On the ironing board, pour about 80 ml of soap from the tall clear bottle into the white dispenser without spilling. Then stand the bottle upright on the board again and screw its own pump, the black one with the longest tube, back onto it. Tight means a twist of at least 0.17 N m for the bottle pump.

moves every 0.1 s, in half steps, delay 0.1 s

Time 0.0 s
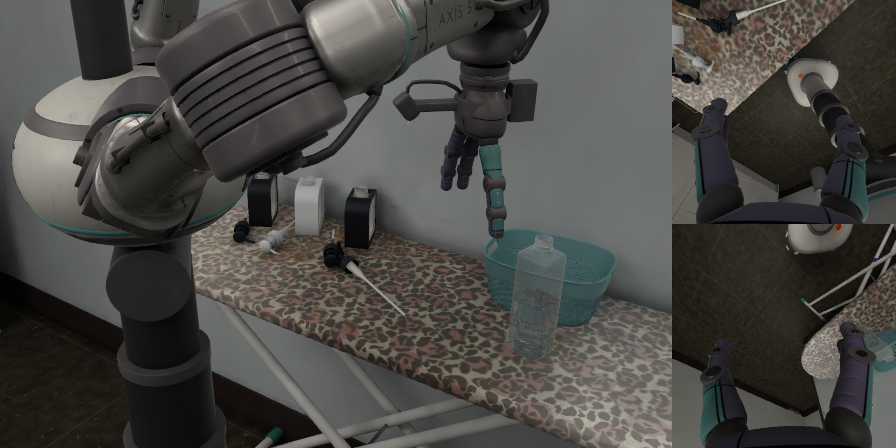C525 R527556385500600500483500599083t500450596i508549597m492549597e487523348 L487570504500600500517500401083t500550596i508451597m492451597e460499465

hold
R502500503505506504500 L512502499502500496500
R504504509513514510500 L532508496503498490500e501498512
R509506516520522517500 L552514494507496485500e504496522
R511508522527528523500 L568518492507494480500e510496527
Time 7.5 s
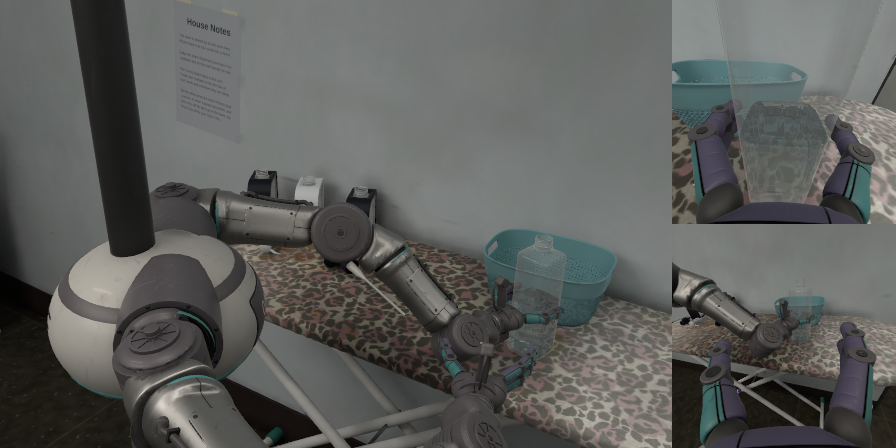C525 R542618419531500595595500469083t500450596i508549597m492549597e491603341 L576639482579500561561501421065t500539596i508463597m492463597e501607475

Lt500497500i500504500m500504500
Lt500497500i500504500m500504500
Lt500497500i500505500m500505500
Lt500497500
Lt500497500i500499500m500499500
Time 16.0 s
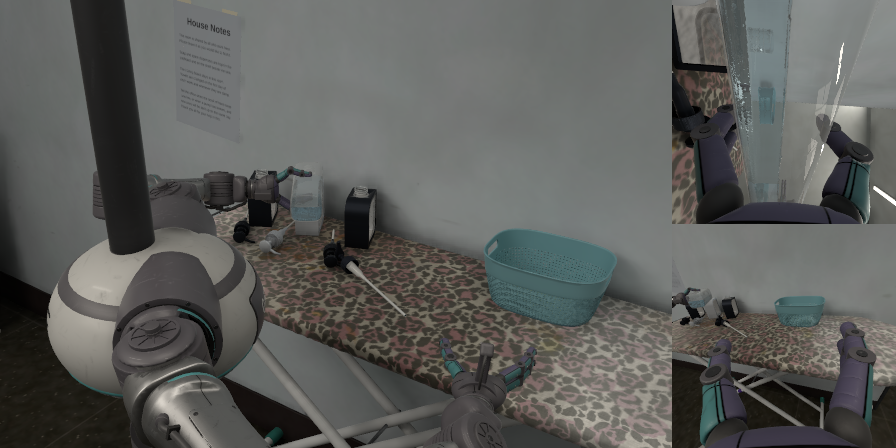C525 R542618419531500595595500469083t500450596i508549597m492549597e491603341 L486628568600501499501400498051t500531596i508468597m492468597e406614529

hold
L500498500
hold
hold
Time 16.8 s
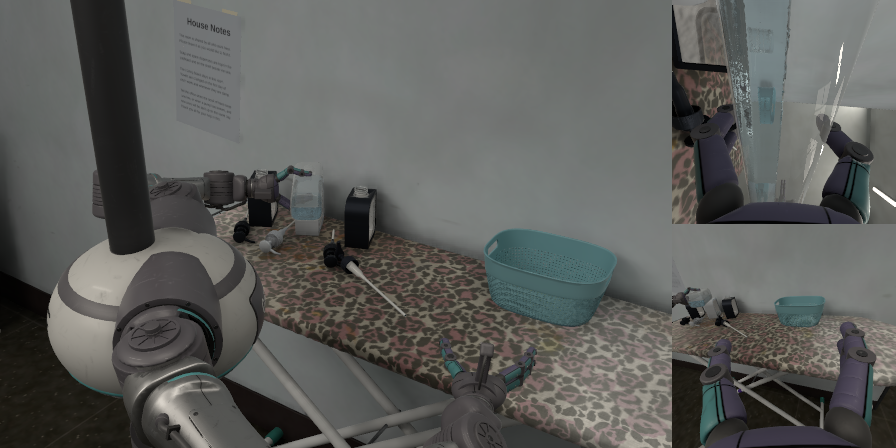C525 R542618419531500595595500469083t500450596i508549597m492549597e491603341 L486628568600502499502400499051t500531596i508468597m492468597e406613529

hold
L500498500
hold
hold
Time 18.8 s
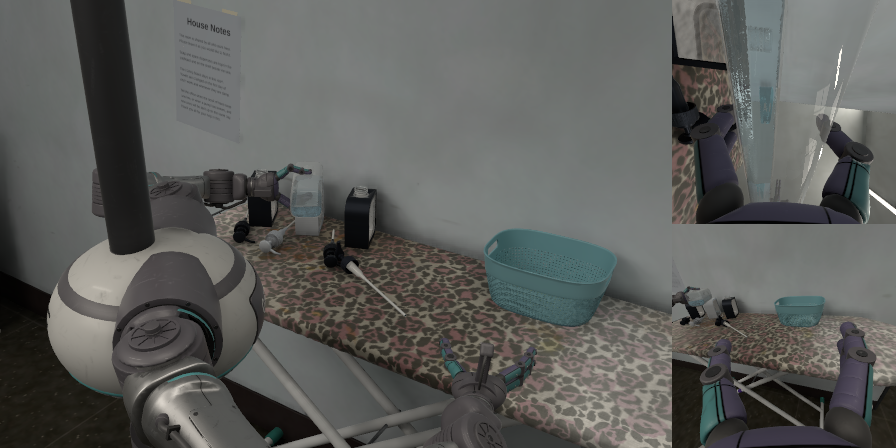C525 R542618419531500595595500469083t500450596i508549597m492549597e491603341 L486627568600501499501400503051t500531596i508468597m492468597e406613529

hold
hold
L500496500
L500496500498500501500
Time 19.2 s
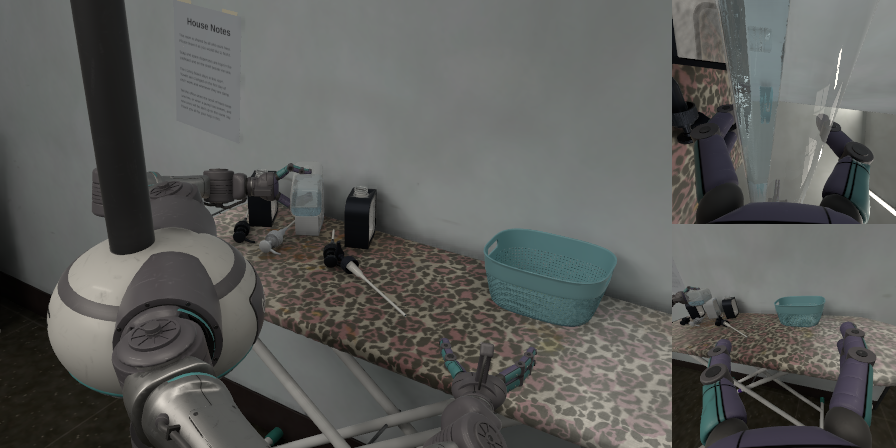C525 R542618419531500595595500469083t500450596i508549597m492549597e491603341 L485627569600501499501400503051t500531596i508468597m492468597e406613529

hold
hold
L499498498499500498500
hold
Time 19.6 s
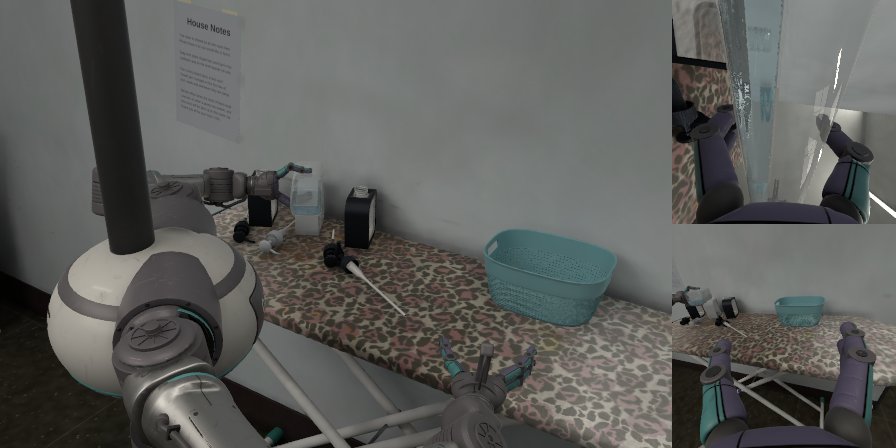C525 R542618419531500595595500469083t500450596i508549597m492549597e491603341 L486627569600502499502400504051t500531596i508468597m492468597e406612529

L500502500504500499500
L500508500510500500500
L500512497513500500500
L500514497516500501500
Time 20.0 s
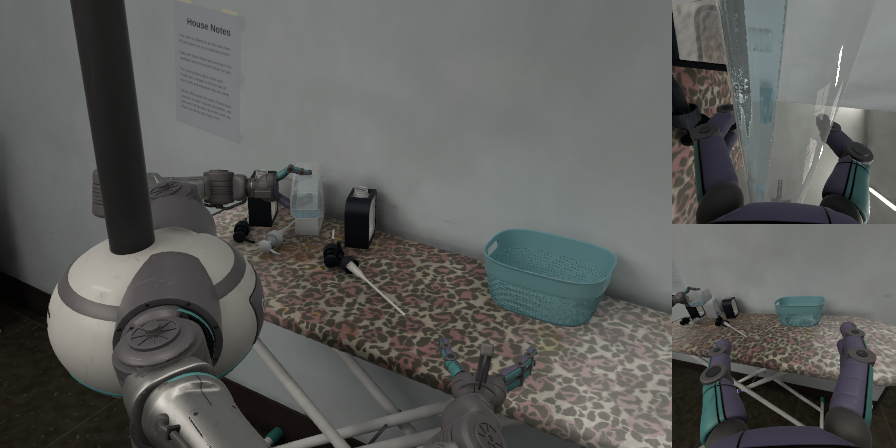C525 R542618419531500595595500469083t500450596i508549597m492549597e491603341 L485628568600501499501400500051t500531596i508468597m492468597e406613529

L500512500520500500500
L500510500522500499500
L500506500516500501500
L500502500507500500500
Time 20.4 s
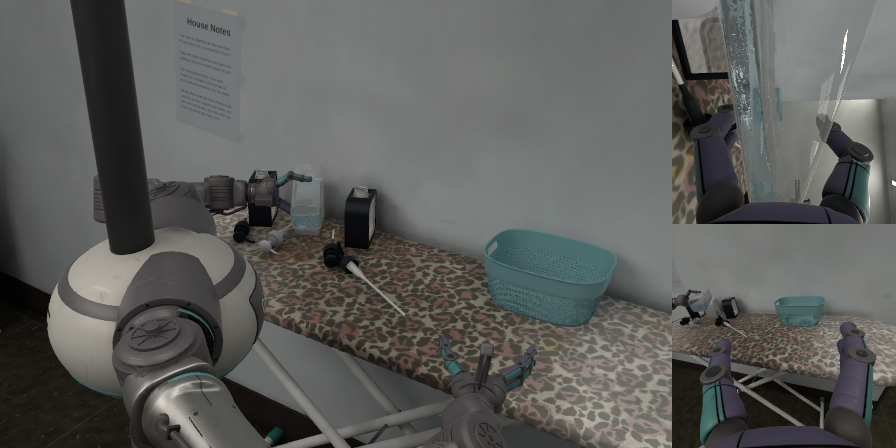C525 R542618419531500595595500469083t500450596i508549597m492549597e491603341 L486630568600501499501401486051t500531596i508468597m492468597e406615529

hold
hold
hold
hold
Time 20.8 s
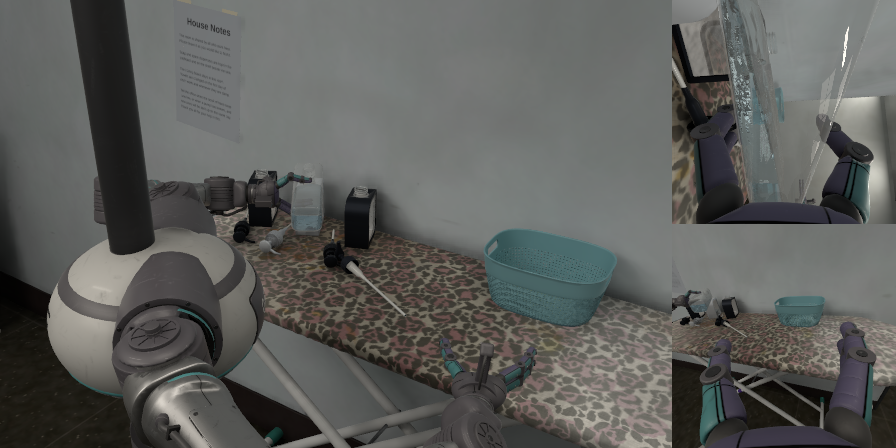C525 R542618419531500595595500469083t500450596i508549597m492549597e491603341 L486631568600501499501401484051t500531596i508468597m492468597e407616529

hold
hold
hold
hold
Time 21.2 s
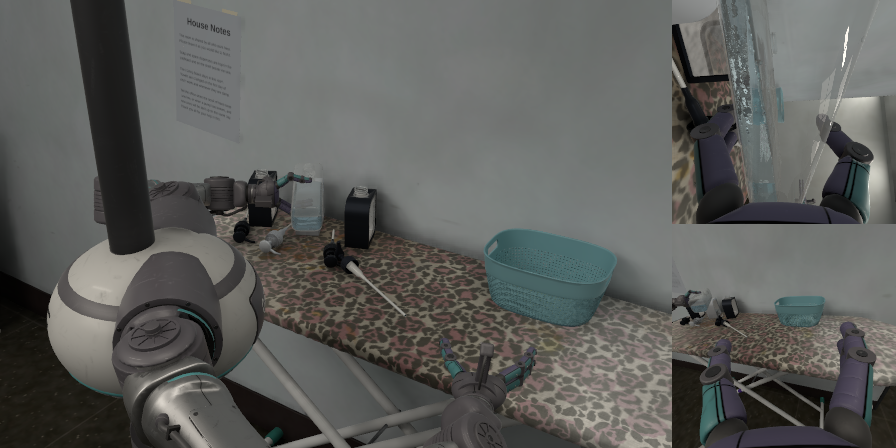C525 R542618419531500595595500469083t500450596i508549597m492549597e491603341 L486631568600501499501401484051t500531596i508468597m492468597e407616529

hold
Le498488501
Le503478508
Le504468509
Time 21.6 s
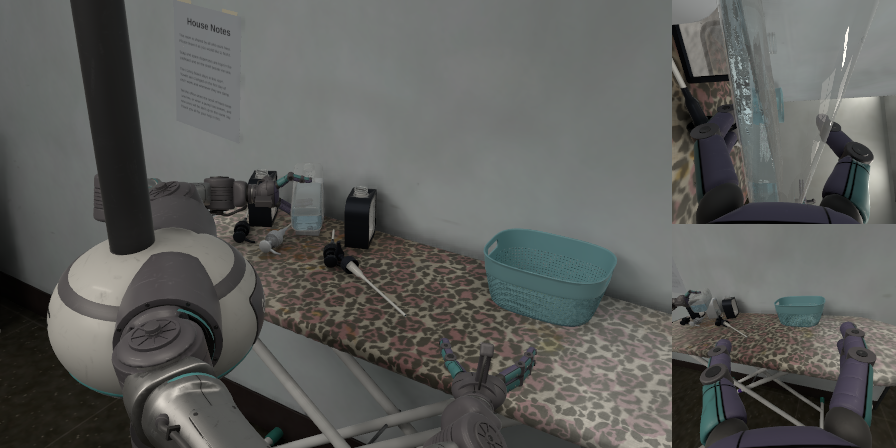C525 R542618419531500595595500469083t500450596i508549597m492549597e491603341 L486631568600501499501401484051t500531596i508468597m492468597e407615529

Le504464509
Le506466508
Le509468508
Le510464510
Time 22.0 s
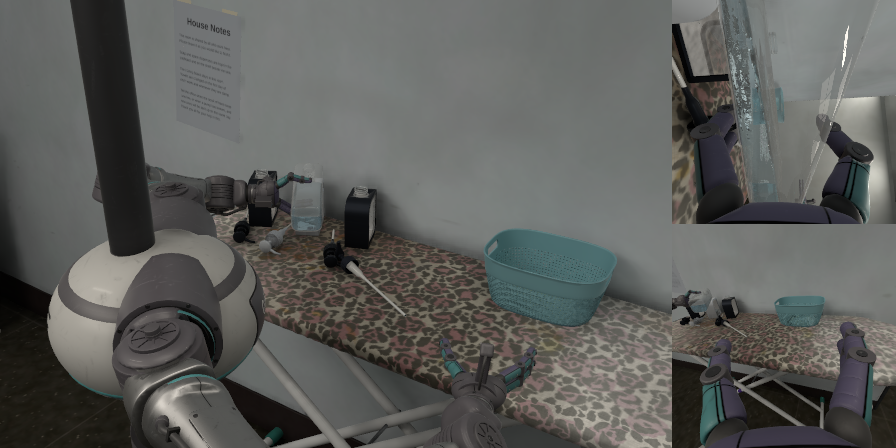C525 R542618419531500595595500469083t500450596i508549597m492549597e491603341 L486631568600501499501401484051t500531596i508468597m492468597e408608531

Le513470510
hold
hold
hold
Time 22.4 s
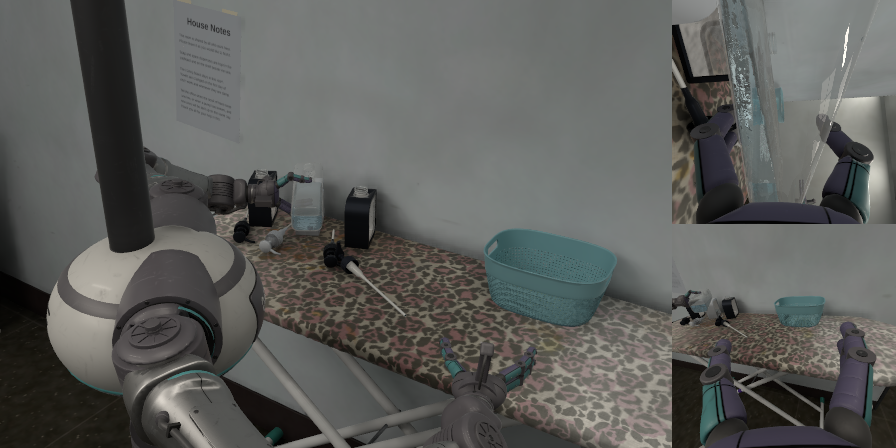C525 R542618419531500595595500469083t500450596i508549597m492549597e491602341 L486631568600501499501401484051t500531596i508468597m492468597e410603533

hold
Re502500499 L498500501506500501500e540442518
L498500501513500500500
L502506503520498500500
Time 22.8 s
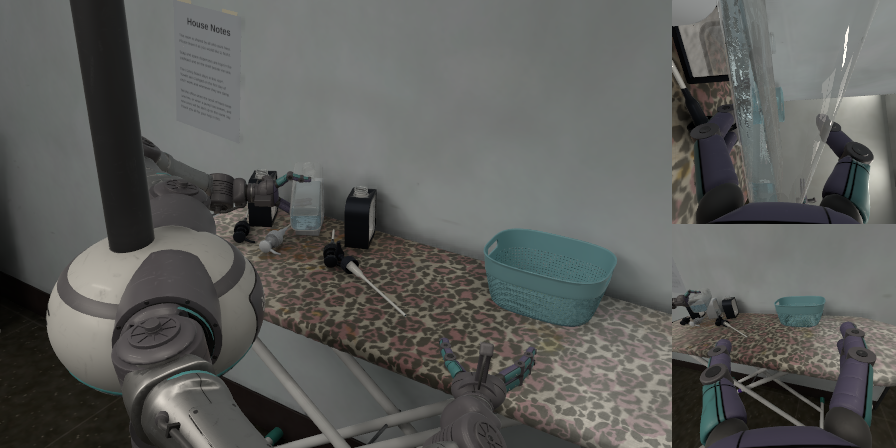C525 R542618419531500595595500469083t500450596i508549597m492549597e491602341 L485630568600502499501402482051t500531596i508468597m492468597e412599534

L501504504524500499500
L500502503527500500500
L500502503533500501500
L500498497534500499500
